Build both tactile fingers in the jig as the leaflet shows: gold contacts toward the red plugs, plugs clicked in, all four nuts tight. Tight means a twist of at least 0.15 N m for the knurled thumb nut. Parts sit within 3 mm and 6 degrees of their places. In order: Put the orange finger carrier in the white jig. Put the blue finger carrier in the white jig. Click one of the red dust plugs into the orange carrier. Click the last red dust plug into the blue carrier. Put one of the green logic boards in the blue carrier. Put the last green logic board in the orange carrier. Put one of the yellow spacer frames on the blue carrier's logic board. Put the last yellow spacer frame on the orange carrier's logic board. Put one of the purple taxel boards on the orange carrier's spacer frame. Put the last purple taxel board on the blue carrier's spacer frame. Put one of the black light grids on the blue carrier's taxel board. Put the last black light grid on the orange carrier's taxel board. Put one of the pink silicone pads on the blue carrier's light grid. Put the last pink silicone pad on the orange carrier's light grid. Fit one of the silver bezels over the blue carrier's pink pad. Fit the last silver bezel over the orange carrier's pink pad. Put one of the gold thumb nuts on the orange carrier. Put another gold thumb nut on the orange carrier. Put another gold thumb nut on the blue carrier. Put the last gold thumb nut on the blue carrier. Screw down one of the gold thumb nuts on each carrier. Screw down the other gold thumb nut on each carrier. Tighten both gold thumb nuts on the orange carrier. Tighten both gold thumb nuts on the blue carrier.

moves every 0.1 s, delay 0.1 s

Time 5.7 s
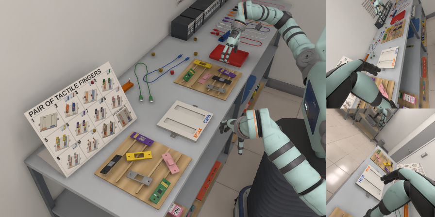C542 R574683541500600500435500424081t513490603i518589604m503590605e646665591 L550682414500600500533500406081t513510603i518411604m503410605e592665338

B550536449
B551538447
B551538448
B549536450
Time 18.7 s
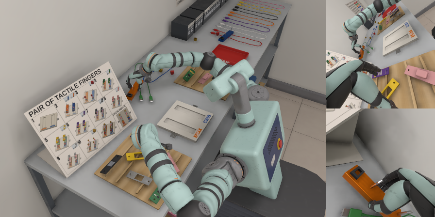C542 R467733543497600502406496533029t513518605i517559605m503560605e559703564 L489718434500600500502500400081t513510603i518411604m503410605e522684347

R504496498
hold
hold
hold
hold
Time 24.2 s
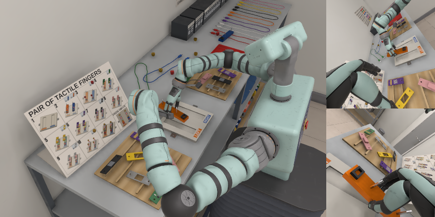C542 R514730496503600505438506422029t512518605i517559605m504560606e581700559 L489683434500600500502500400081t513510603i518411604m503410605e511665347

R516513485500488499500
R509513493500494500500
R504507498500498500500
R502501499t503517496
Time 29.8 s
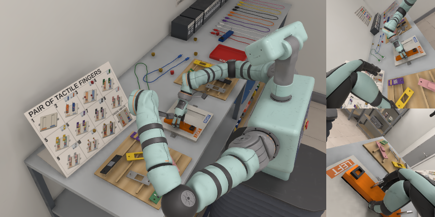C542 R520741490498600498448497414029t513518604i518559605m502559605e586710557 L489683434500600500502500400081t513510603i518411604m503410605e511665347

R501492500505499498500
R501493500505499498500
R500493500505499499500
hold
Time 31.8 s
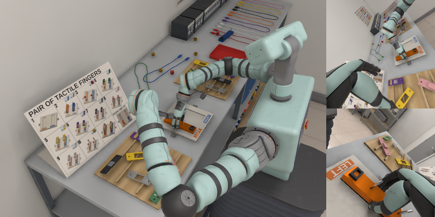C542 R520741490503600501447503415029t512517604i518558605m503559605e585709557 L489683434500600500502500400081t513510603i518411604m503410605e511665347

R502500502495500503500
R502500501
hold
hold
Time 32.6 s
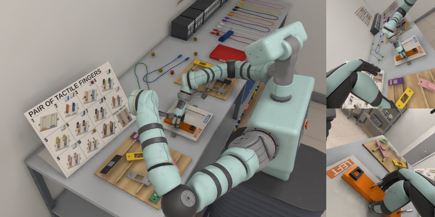C542 R520741490500600499447499415029t512518604i518559605m503560605e586711557 L489683434500600500502500400081t513510603i518411604m503410605e511665347

R501492500506500498500t504517496m500494499
R500491500506500498500
R500492500505500499500
hold
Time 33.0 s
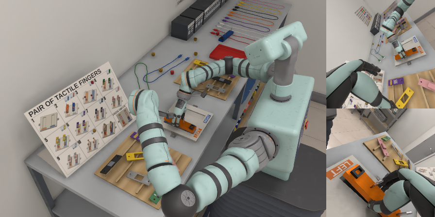C542 R520738491503600507447508416029t514517604i518559605m503559605e582706557 L489683434500600500502500400081t513510603i518411604m503410605e511665347

hold
Rt500518496
hold
hold
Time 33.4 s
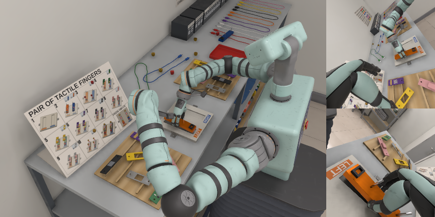C542 R520738491503600508447508416029t514518604i518559605m503559605e581705557 L489683434500600500502500400081t513510603i518411604m503410605e511665347

R501499500500498500500
R501501500501496501500
R501501500501495501500
R501501501501495501500
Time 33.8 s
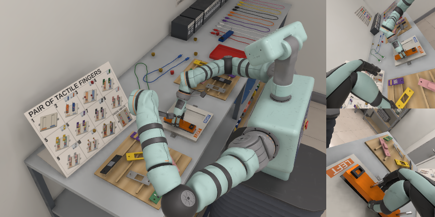C542 R519739491501600509451508413029t514518604i518559605m503559606e581706556 L489683434500600500502500400081t513510603i518411604m503410605e511665347

R502502501
R502502500
R503501499
R504500499499500499500
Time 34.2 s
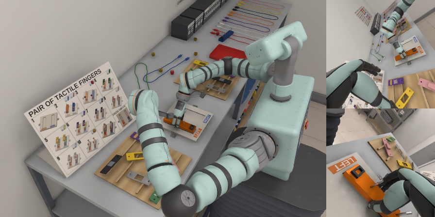C542 R520741491501600509453509412029t514518604i518559605m503559606e581707556 L489683434500600500502500400081t513510603i518411604m503410605e511665347

R503499499499500498500
R501499499499500498500
R500499499
R499498498499500500500
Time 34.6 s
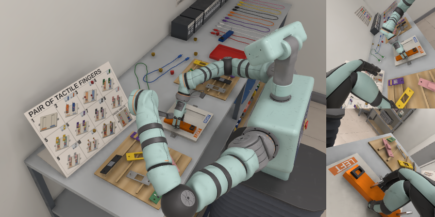C542 R520741490503600508453508412029t513518604i518559605m503559606e581707556 L489683434500600500502500400081t513510603i518411604m503410605e511665347

R500499500496500503500t500517496
R502500502492500505500
R502500502493500504500
R502500502495500503500
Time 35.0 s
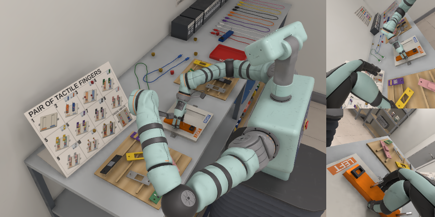C542 R520742490498600500453499412029t514517605i518559605m503559605e585711557 L489683434500600500502500400081t513510603i518411604m503410605e511665347

hold
hold
hold
R501497501502500500500
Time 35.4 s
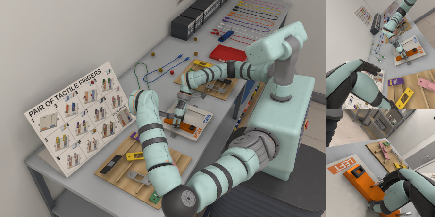C542 R520742490497600498453496412029t514517605i518559605m503559606e586712557 L489683434500600500502500400081t513510603i518411604m503410605e511665347

R501494500505500499500
R501492500506500499500
R501491500505500499500t498517496m501494498
R501492500505500499500
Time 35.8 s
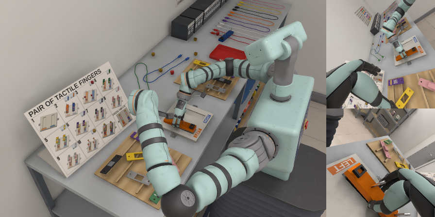C542 R520740491499600505453504412029t513518604i518559605m503559606e583708557 L489683434500600500502500400081t513510603i518411604m503410605e511665347

R501493500505500500500
R501494500503500500500
hold
Rt502517496
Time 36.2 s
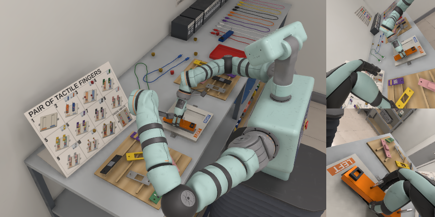C542 R519738491499600510453508412029t511518604i518559605m504560606e581705557 L489683434500600500502500400081t513510603i518411604m503410605e511665347

R501498501
hold
R502500500500502501500
R502501499500505501500
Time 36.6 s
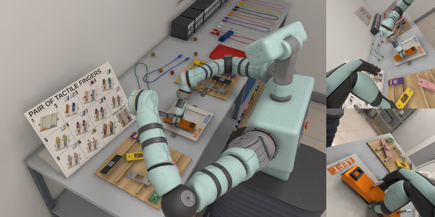C542 R519738491499600510452508413029t511518604i518559605m504560606e581705557 L489683434500600500502500400081t513510603i518411604m503410605e511665347

R502501500500506501500
R502502500499506501500t503517496
R503502500
R503502500500501500500
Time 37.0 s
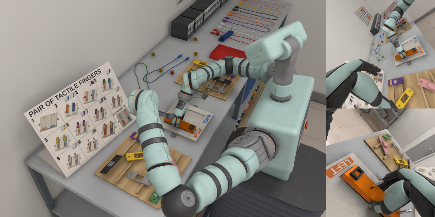C542 R520740491499600509445507417029t512518604i518559605m504560606e583707557 L489683434500600500502500400081t513510603i518411604m503410605e511665347

R503501499
R503500499500500499500
R502499499499500498500
R501499499
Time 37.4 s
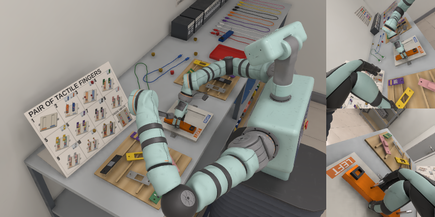C542 R520741491501600509445508417029t512518604i518559605m504560606e583707557 L489683434500600500502500400081t513510603i518411604m503410605e511665347

R501499498499500499500
R500498498499500500500
R501499500496500502500
R502500502492500504500
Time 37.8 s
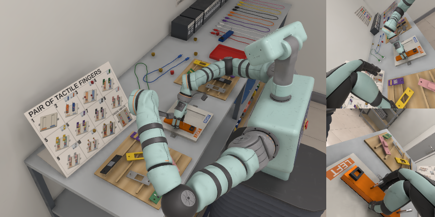C542 R520741490500600506445505416029t512517604i518558605m504560606e583708557 L489683434500600500502500400081t513510603i518411604m503410605e511665347

R503500503493500504500
R503500502495500503500t504518496i499490498
R502501501
R501501501499500501500
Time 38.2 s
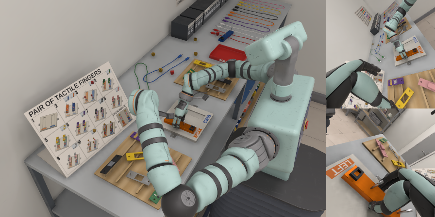C542 R520741490496600498445496416029t511518604i518559605m504560606e588712558 L489683434500600500502500400081t513510603i518411604m503410605e511665347

hold
hold
R501498501502500499500
R501495501504500498500
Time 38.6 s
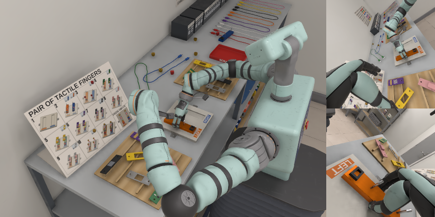C542 R520741490496600499446497416029t512518604i518559605m504560606e587711558 L489683434500600500502500400081t513510603i518411604m503410605e511665347

R500492500505500498500
R501491500505500499500
R501492501504501499500
R500493501504501498500
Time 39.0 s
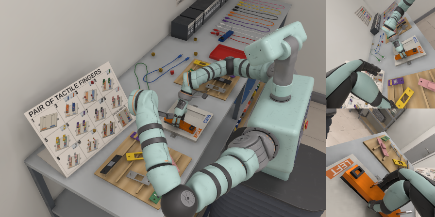C542 R520739491499600506445504416029t514518605i518559606m504559606e584707558 L489683434500600500502500400081t513510603i518411604m503410605e511665347

R501495500
hold
hold
hold
R501499500500498500500
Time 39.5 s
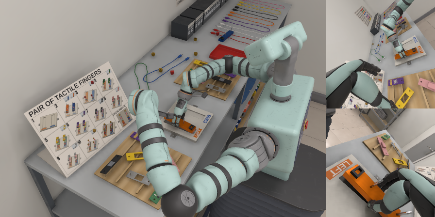C542 R520738491500600508445507417029t514518605i518559606m504559606e582705558 L489683434500600500502500400081t513510603i518411604m503410605e511665347

R500501500500496499500
R500501501500495498500
R500501501499495498500
R501501500
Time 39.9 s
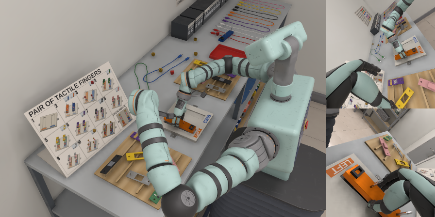C542 R519739491502600508451508413029t514518605i518559606m504559606e581705557 L489683434500600500502500400081t513510603i518411604m503410605e511665347

R502502500500499500500
R502501500
hold
R502499499
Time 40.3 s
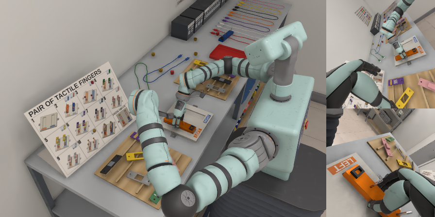C542 R519741491502600508452508412029t514518605i518559606m504559606e581706557 L489683434500600500502500400081t513510603i518411604m503410605e511665347

R503499499t500517496
R503499500499500499500
R501499500499500498500
R500499499
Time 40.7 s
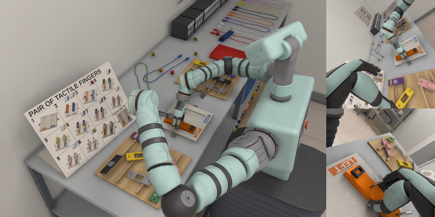C542 R520741491503600507452508412029t514518605i518559606m504559606e581706556 L489683434500600500502500400081t513510603i518411604m503410605e511665347

R499498498499500500500
R500499500495500502500e506511499
R502500502492500504500
R502500502493500504500
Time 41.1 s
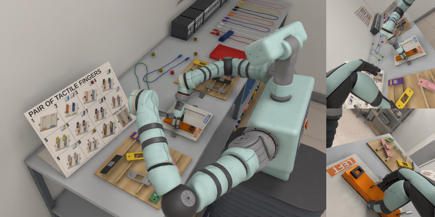C542 R519742490502600502452503412029t514517605i518559605m504559605e584710556 L489683434500600500502500400081t513510603i518411604m503410605e511665347

R502500502496500503500
R502501502498500502500
R502501501
hold
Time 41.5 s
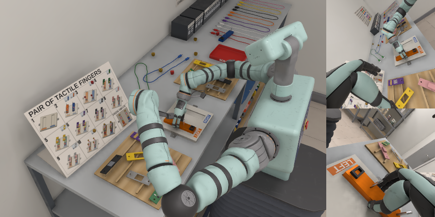C542 R520741491498600496452496412029t514518605i518559606m504559606e586712557 L489683434500600500502500400081t513510603i518411604m503410605e511665347

hold
Rt500509499i500495499m500497499
Rt499500500i500499500m500499500
R501500500t500499500i500501500m500501500
Rt500498500i500501500m500501500
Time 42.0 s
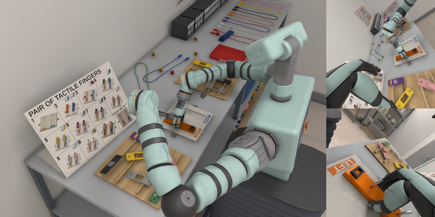C542 R520741490498600497452496412030t513517605i518560606m504560606e586712557 L489683434500600500502500400081t513510603i518411604m503410605e511665347

Rt500498500i500502500m500502500
R502498501t500497500i500503500m500503500
R502490501t499491500i500508500m500508500
R502479501500501500500t499493500
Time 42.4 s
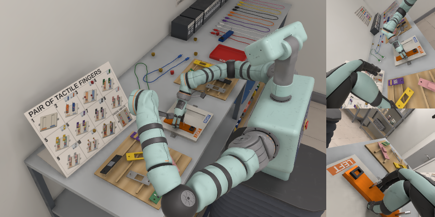C542 R520741491498600496452496412036t514515605i518563606m504563606e586711557 L489683434500600500502500400081t513510603i518411604m503410605e511665347

R503471504500506500500t499496500
R506469510500512500500
R510477519500516500500t500501500
R513487527500517500500
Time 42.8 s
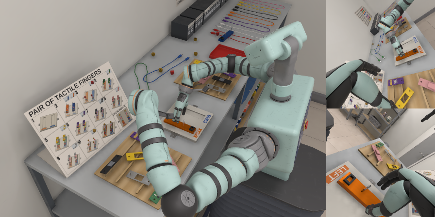C542 R521729494498600497442496419047t513509605i518569606m504569606e589703563 L489683434500600500502500400081t513510603i518411604m503410605e511665347

R514493531500518499500
R514495532501518499500e529494514
R514496531501518499500
R515496531500518499500
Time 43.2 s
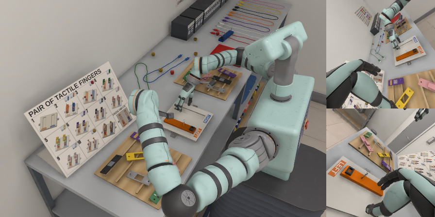C542 R527727507498600498422497438047t513510605i518569606m504569606e602699570 L489683434500600500502500400081t513510603i518411604m503410605e511665347

R515496531500518499500
R514496531501518499500
R514496531501518499500
R514496531501518500500
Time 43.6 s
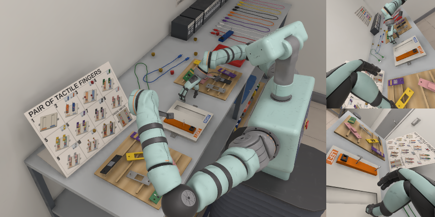C542 R533726521499600499407498462047t513510605i518569606m504569606e615693574 L489683434500600500502500400081t513510603i518411604m503410605e511665347

R514496531500518499500
R514495531500518499500
R514496530501518499500
R513496529501517499500
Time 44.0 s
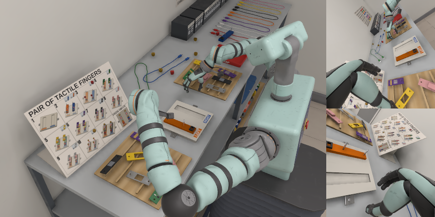C542 R539724535499600499401499489047t513510605i518569606m504569606e628686575 L489683434500600500502500400081t513510603i518411604m503410605e511665347

R511497523500513499500
R508497516500510500500
R504498508
R502498502
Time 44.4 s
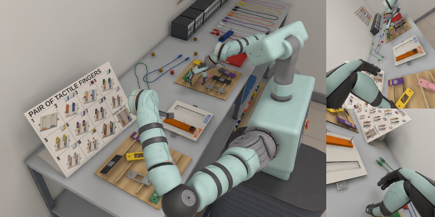C542 R543723544500600499400500508047t513510605i518569606m504569606e633682575 L489683434500600500502500400081t513510603i518411604m503410605e511665347

hold
hold
hold
hold
B500497500
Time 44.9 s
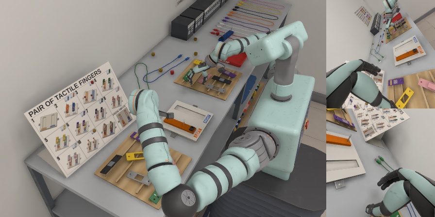C542 R543723544500600500400500508047t513510605i518569606m504569606e634681575 L489683434500600500502500400081t513510603i518411604m503410605e511665347

B501487499
B501474499
B502461499
B502451498
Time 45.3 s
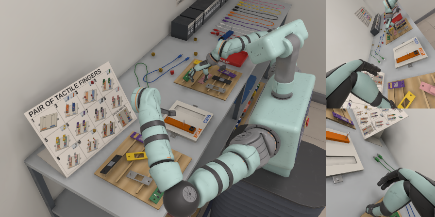C542 R548723553500600500400500508047t513510605i518569606m504569606e639681585 L493683442500600500502500400081t513510603i518411604m503410605e515665357

B502444498
B503440498
B503440497
B503443497
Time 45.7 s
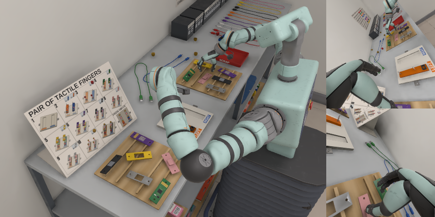C542 R561723578500600500400500509047t513510605i518569606m504569606e651682607 L505683468500600500501500400081t513510603i518411604m503410605e526665381

B502450498
B502460499
B501472499
B501485499
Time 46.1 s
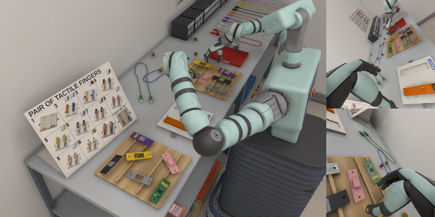C542 R570724595500600499400500509047t513510605i518569606m504569606e660682623 L514682486500600499500499400081t513510603i518411604m503410605e534665397

hold
hold
hold
hold
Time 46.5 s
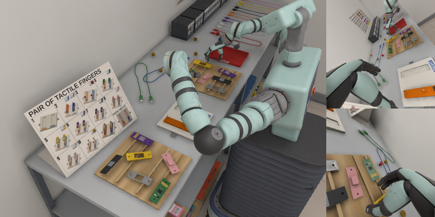C542 R569723594500600500400500509047t513510605i518569606m504569606e660682624 L513683485500600500500500400081t513510603i518411604m503410605e534665398

hold
hold
hold
hold
